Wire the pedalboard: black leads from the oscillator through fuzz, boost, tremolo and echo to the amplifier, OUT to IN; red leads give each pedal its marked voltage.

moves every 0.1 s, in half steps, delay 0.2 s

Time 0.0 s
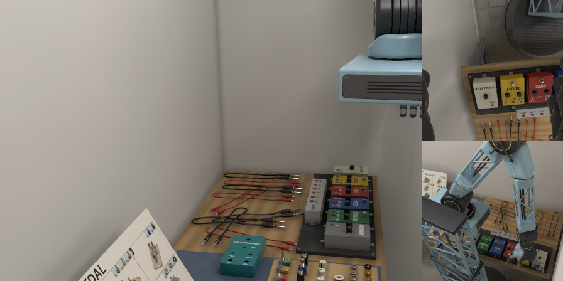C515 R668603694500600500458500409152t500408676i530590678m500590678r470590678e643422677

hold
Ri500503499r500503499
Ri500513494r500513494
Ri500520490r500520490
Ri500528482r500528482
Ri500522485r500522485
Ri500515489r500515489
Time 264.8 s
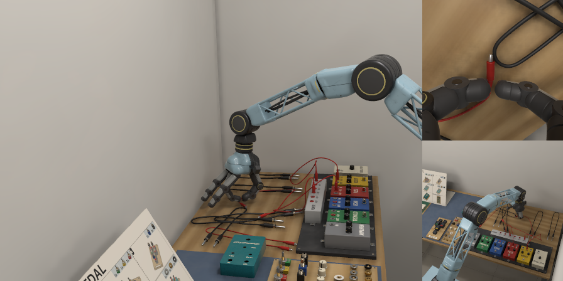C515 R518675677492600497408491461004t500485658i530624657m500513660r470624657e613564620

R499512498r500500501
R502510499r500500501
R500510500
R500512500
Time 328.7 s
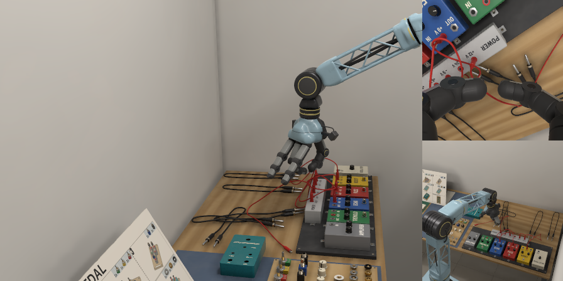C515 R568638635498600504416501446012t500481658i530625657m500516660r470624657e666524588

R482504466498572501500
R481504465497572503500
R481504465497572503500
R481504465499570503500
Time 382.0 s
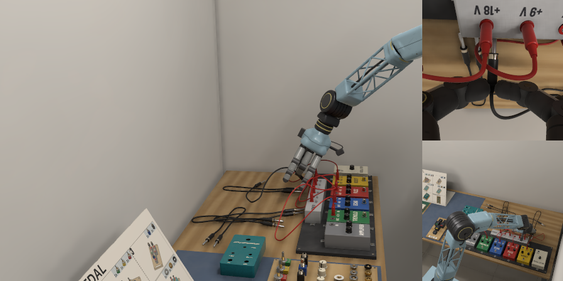C515 R570659693455589507474495404005t500485658i530595676m500512660r470595676e661532614

R502496499490498461500
R497498499489498459500
R497498499489498459500
R498498501489498457500
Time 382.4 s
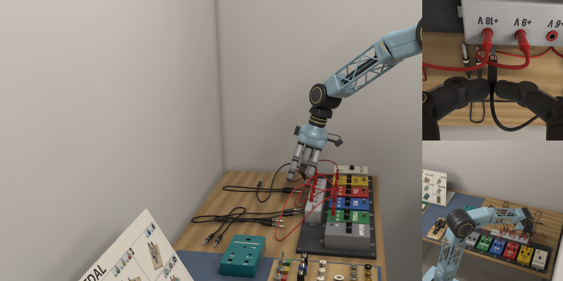C515 R573657692475597501474495404005t500485658i530595676m500512660r470595676e653535613

R497500499489498457500
R496502500489498457500
R497500499490500461500
R497500499494500474500
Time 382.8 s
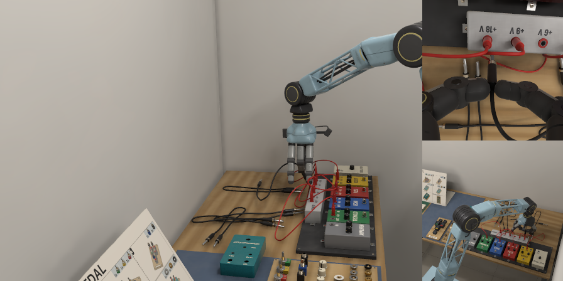C515 R573656692506600493474495404005t500485658i530595676m500513660r470595676e639543617

hold
hold
hold
hold
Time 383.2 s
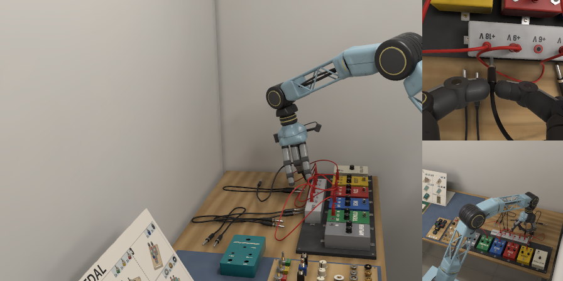C515 R573656692524596488473495404005t500485658i530595676m500513660r470595676e630550620

hold
hold
R492486501502502504500
R484464504504504509500t500510494i500502499m500485491r500502500
R486432504507506517500t500512493i500501499m500481489r500501500
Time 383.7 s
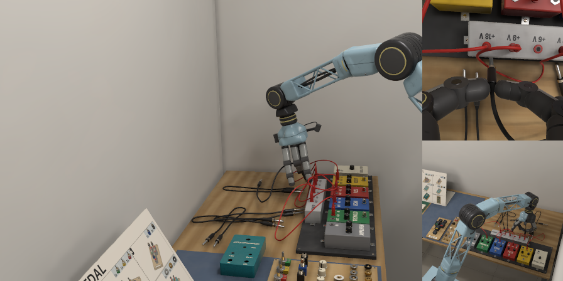C515 R573656692524596488473495404005t500485658i530595676m500513660r470595676e630550620

R494408500507508523500m500481488
R507396495511508526500t500513492i500499500r500499501
R522402491512510528500m500480488r500499501
R546432481511510526500e585438434
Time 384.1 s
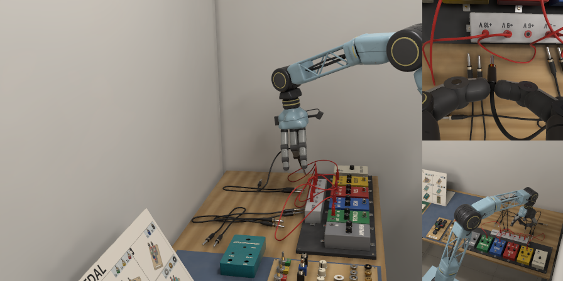C515 R570640693510599493469496405004t500485659i530595676m500512660r470596676e637544617

R566464472510508524500
R577486466511506521500
R586492467510508520500
R588504466510508520500
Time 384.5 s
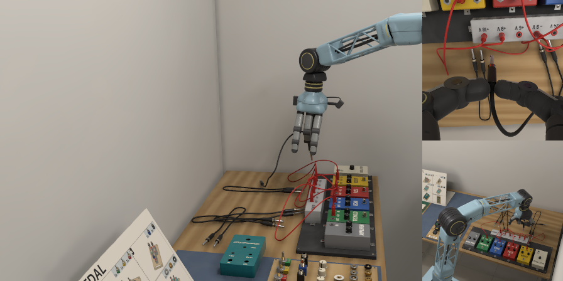C515 R581628688491600501463498407004t500485659i530595676m500512661r470595676e655531603

R583524465510506518500
R572544470508506514500
R541566483504504509500
R513574495
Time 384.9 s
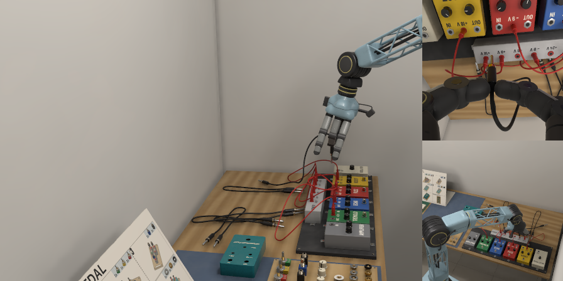C515 R599631681477597510458500409004t500485659i530595676m500512661r470595677e677522589

R500564500
R500540500
R502518499
hold
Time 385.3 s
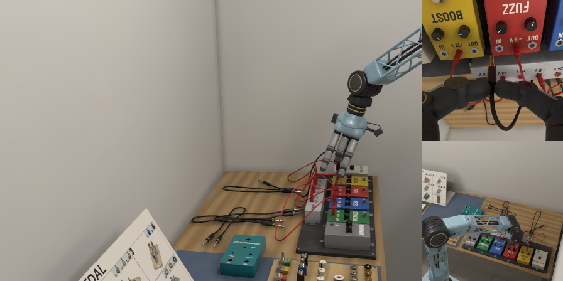C515 R602645679475596511457499410004t500485659i530595676m500512661r470595677e678522589

R500500500
hold
hold
hold
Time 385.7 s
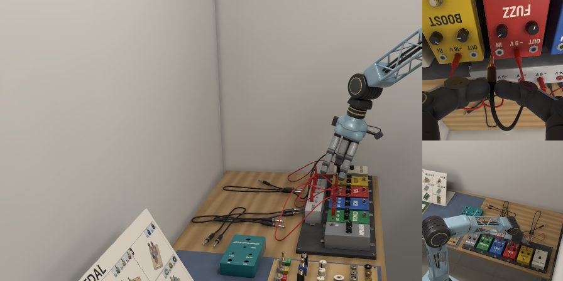C515 R602647679475596511457499410004t500485659i530595676m500512661r470595677e677522590

hold
R498500496499500498500
R494500492498500496500
R492502490498500496500
